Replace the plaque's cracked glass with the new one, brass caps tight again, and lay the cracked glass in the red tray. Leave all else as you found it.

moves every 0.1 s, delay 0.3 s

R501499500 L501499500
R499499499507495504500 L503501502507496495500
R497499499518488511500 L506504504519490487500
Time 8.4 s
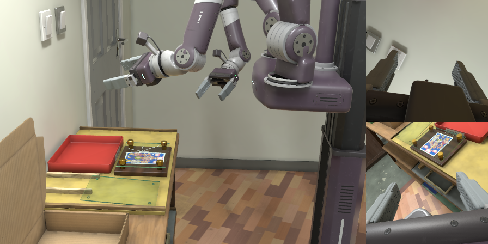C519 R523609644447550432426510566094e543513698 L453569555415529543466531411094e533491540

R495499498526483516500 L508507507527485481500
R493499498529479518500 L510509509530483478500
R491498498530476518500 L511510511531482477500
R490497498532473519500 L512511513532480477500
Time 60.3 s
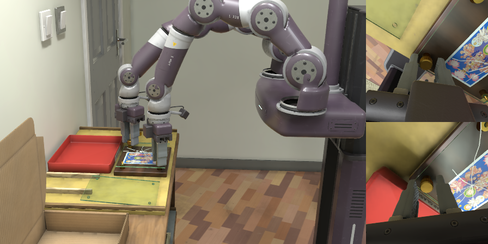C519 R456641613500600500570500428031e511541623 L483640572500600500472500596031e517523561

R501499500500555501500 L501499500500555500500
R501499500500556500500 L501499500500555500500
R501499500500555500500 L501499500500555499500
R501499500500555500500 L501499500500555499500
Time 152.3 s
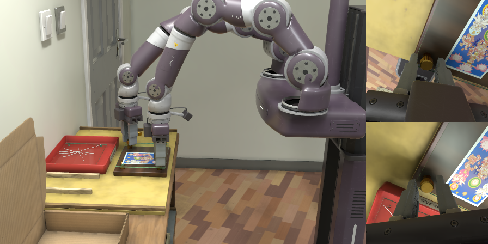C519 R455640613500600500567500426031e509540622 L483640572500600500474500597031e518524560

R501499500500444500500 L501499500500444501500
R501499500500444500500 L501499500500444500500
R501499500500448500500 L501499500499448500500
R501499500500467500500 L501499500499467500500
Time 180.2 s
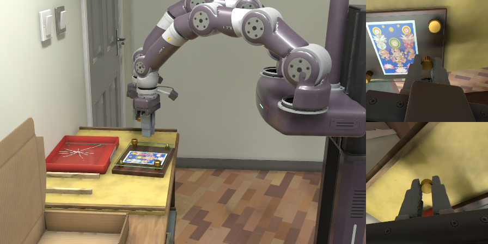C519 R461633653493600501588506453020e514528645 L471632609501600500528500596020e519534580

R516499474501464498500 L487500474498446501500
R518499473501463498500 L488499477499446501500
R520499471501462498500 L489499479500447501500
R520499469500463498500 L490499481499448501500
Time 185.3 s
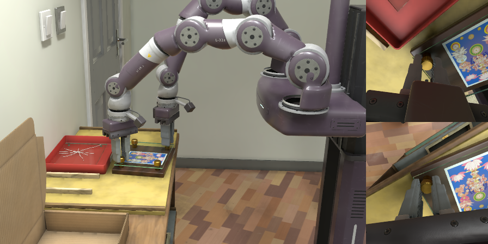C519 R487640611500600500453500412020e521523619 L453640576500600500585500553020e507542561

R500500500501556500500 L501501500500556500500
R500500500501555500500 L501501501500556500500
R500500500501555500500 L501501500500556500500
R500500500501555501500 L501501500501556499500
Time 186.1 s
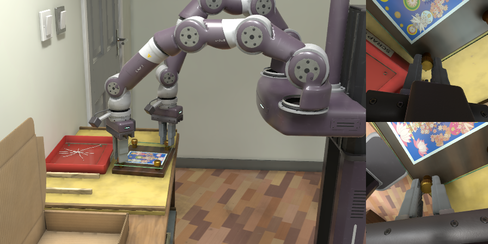C519 R487640611500600500416500555020e521523619 L453640576500600500546500411020e507542561

hold
hold
R501500500500500500511 L502501500500500500511
hold
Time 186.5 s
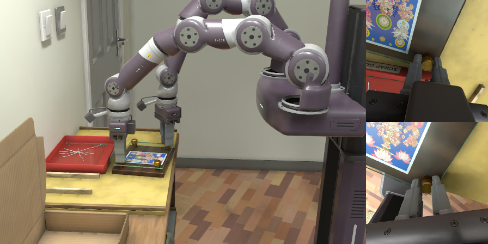C519 R487640611500600500453500588020e521523619 L453640576500600500498500400020e507542561

hold
hold
R501499500500487500500 L501498500500488500500
R501499500500465500500 L501499500500466500500
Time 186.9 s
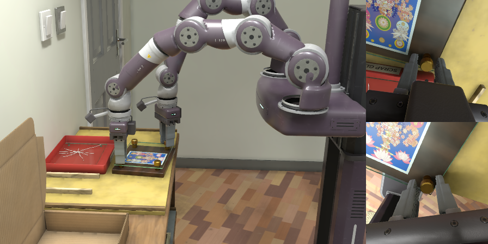C519 R487641611500600500453500588031e521523619 L453640576500600500498500400031e507542561

R500499500500450500500 L501499500500450500500
R500499500500445500500 L501499500500445500500
R501499500499444500500 L501499500500443500500
R501499500499444500500 L501499500499444501500
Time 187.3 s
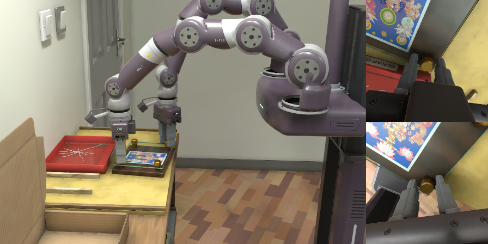C519 R487641611500600500433500574031e521523619 L453640576500600500521500402031e507542561

R501499500499444500500 L501499500499444501500
R501499500499443500500 L501499500500443500500
R501499500500444500500 L501499499500444500500
R501499500500444500500 L501499499499444500500
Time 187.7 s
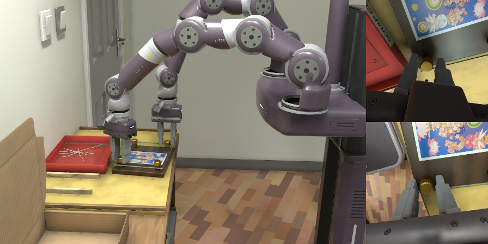C519 R487641611500600500400500502031e521523619 L453640576500600500586500449031e507542561

R501499499499444500500 L501498500499444500500
R501499500499444500500 L501498500500444500500
R501499500500444500500 L501499500500444501500
R501499500500444500500 L501499500500444501500
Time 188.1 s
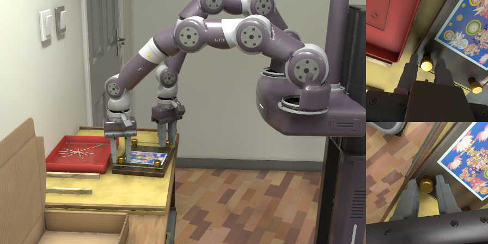C519 R487641611500600500432500427031e521523619 L453640576500600500596500530031e507542561

R501499500500444500500 L501499500500444500500
R501499500500444500500 L501499500500444500500
R501499500500444500500 L501499500499444500500
R501499500499443500500 L501499500499443500500
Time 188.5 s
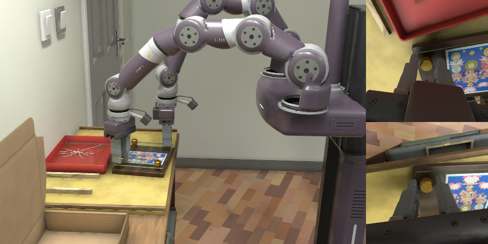C519 R487640611500600500508500400031e521523619 L453640576500600500542500591031e507542561

R501499500499444500500 L501499500500444501500
R501499500500444500500 L501499500500444501500
R501499500500444500500 L501499500500444500500
R501499500500444500500 L501499500500444500500
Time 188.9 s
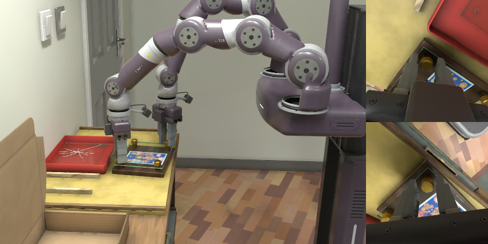C519 R487640611500600500580500440031e521523619 L453640576500600499461501592031e507542561

R501499500500445500500 L501499500499445501500
R501499500500444500500 L501498500499444501500
R501499500499456500500 L501498500500456500500
R501499500499479500500 L501499499500479500500
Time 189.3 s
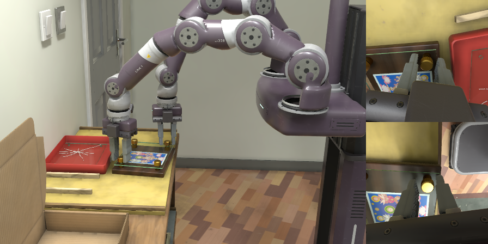C519 R487640611500600500600500508031e521523619 L453640576501600500409500542031e507542561

hold
hold
R501499500500501500469 L502499500500501500469
hold
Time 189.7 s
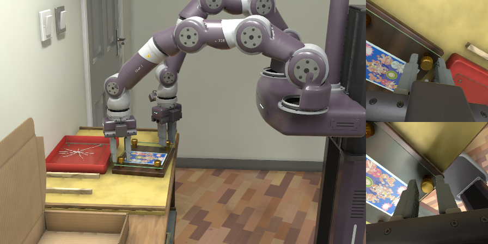C519 R487640611501600500570500571031e521523619 L453640576501600500404501473031e507542561

L501499500
hold
R501499500501512501500 L501499500500512500500
R501499500501534501500 L501499500501534500500
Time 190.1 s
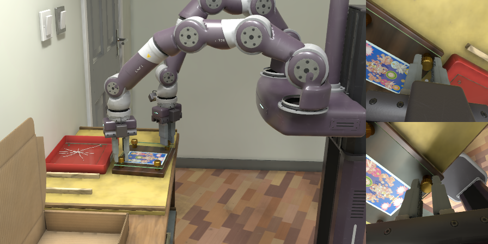C519 R487640611501600500570500571020e521522619 L453640576501600500404501473019e507542561

R501499500500550500500 L501499500501550500500
R501499499500555500500 L501499500500556500500
R501499499500557500500 L501499500500557500500
R501499500500556500500 L501499500501556500500
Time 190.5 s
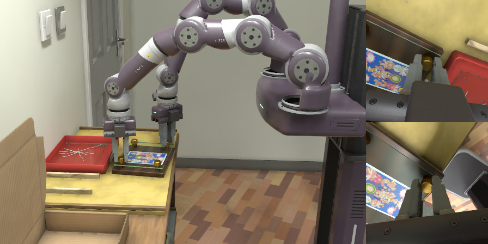C519 R487640611500600500585500553020e521522619 L453640576500600500400500496019e507542561

R500499500501557500500 L501499500501556499500
R500499500501556500500 L501499500500556499500
R500499500500556500500 L501499500500556500500
R500499500500556501500 L501499500500556500500
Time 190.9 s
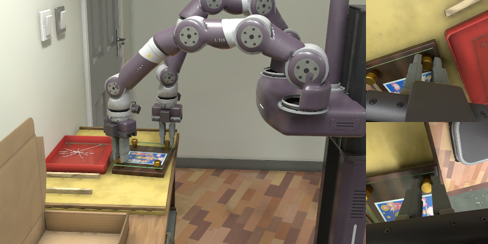C519 R487640611500600500596500474020e521522619 L453640576500600500430500571019e507542561

R500499500501556501500 L501499500500557500500
R500499500501557500500 L501499500501557499500
R500499500501557500500 L501499500501556499500
R501500500501556501500 L501499501501556500500
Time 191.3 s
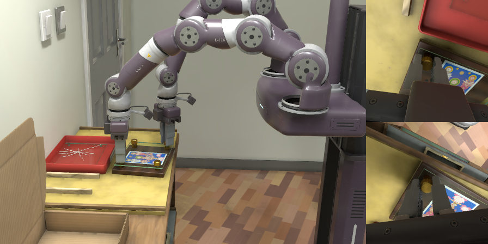C519 R487640611500600500545500411020e521522619 L453640576500600500505500600019e507542561

R501499500501556501500 L502499501501556500500
R501499500501556500500 L502499501500557499500
R501499500500556500500 L502499500500556499500
R501499500500556500500 L502499500501556499500
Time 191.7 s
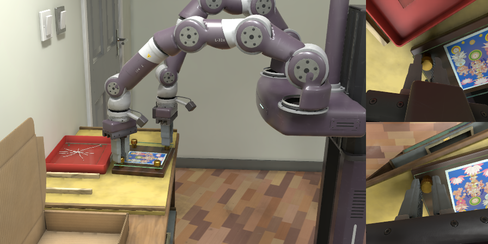C519 R487640611500600500474500404020e521522619 L453640576500600500570500571019e507542561

R501499500501557500500 L502499500501557499500
R501499500501556500500 L502499500500556499500
R501499500500557500500 L502499500500556500500
R501499500500557500500 L502499500500557499500
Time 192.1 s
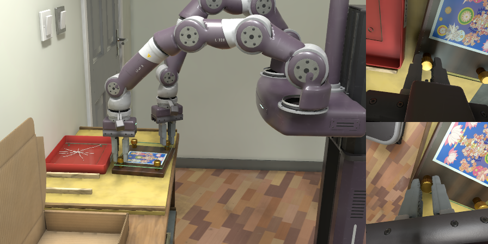C519 R487640611500600500407500464020e521522619 L453640576500600500599500484019e507542561

R501499500501556500500 L502499500500556499500
R501499500501556500500 L501499500501556499500
R501499500500543500500 L501499500501543500500
R501499500500521501500 L501499500500521500500
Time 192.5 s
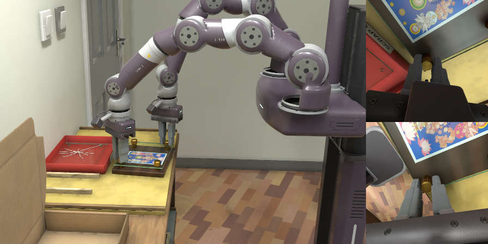C519 R487640611500600500411500545020e521523619 L453640576500600500555500416019e507542561

L501499500500506500500
R501499500500501500500
hold
hold
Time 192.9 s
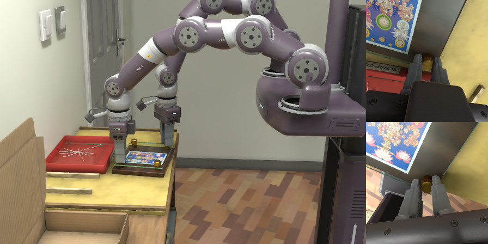C519 R487640611500600500452500588020e521523619 L453640576500600500498500400019e507542561

R501499499501500500511 L501499500500500500512
hold
R501499500500499500500
hold
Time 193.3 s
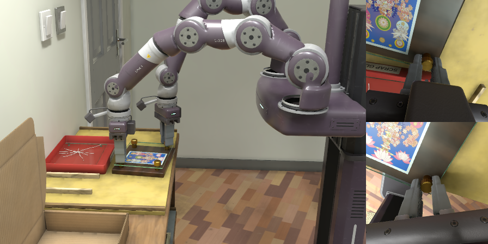C519 R487640611500600500453500588020e521523619 L453640576500600500497500400019e507542561

R501500500500488500500 L501499500500487501500
R501500500500466500500 L501499500500465501500
R501499500499450500500 L501499500500450500500
R502499500499445500500 L502499500500445500500
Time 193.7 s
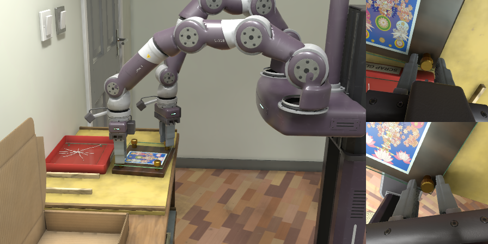C519 R487640611500600500453500588031e521523619 L453640576501600500497500400031e507542561

R501499500500444500500 L501499500500444500500
R501499500500444500500 L501499500499444500500
R501499500499444500500 L501499500499444500500
R501499500499443500500 L501499500499444501500
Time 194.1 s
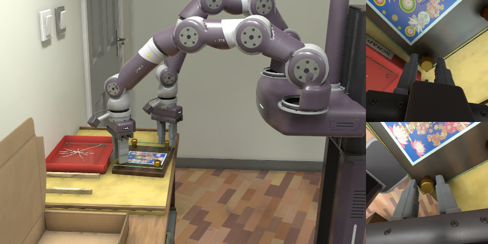C519 R487640611500600500409500542031e521523619 L453640576500600500558500419031e507542561

R501499500500444500500 L501499500500445501500
R501499500500444500500 L501499500500444500500
R501499500500444500500 L501499499500444500500
R501499500500443500500 L501499500499443500500
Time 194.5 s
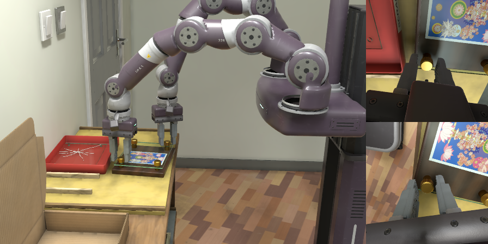C519 R487640611500600500408500461031e521523619 L453640576500600500599500488031e507542561

R501499500500444500500 L502499500499443500500
R501499500499444499500 L502499500500444500500
R501499500499444499500 L501499500500444501500
R501500500500444500500 L501499500500444501500
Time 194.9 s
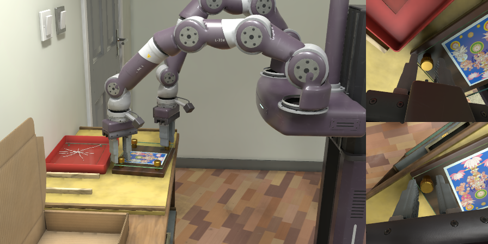C519 R487640611500600500467500405031e522522619 L453640576500600500575500566031e507542561

R501500500500443500500 L501499500500443500500
R501499500500444500500 L501499499500444500500
R501499500499444500500 L501499500499444500500
R501499500499445500500 L501499500499445500500
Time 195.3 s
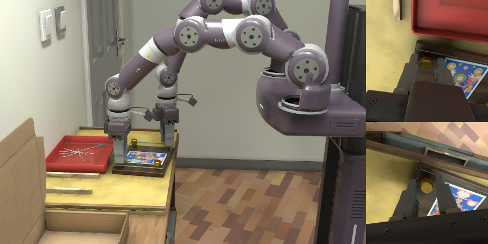C519 R487640611500600500539499408031e521523619 L453640576500600500512500599031e507542561

R501499500500444500500 L501499500500444501500
R501499500500444500500 L501499500500444501500
R501499499500444500500 L501499500500444500500
R501499500499444500500 L501499500500444500500
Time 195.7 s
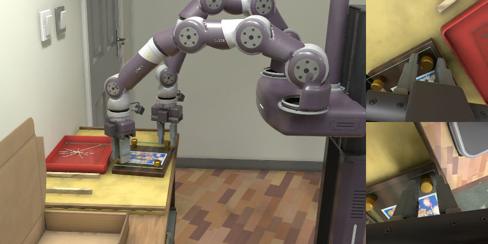C519 R487640611501600500594499467031e521523619 L453640576500600500434501575031e507542561

R501499500499457500500 L501499500499457501500
R501499500500478500500 L501499500499479501500
L501499500500494500500
hold
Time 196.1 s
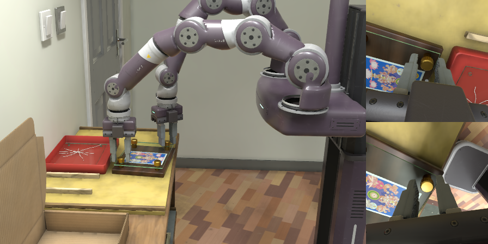C519 R487640611501600500582499557031e521523619 L453640576501600500400501492031e507542561

R500500500500501501469 L501499500500501500469
hold
R501499500
hold
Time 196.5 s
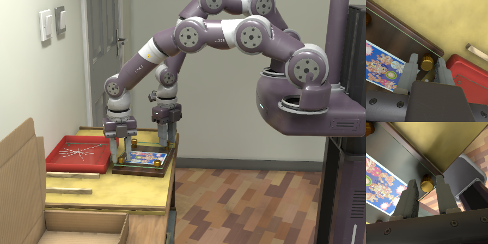C519 R487640611501600500570499572031e521523619 L453640576501600500404500472031e507542561

R501499500500512500500 L502499500500512500500
R501499500500535500500 L502499500500534500500
R501499500500551500500 L501499500501551500500
R501499500500555500500 L501499500501555500500
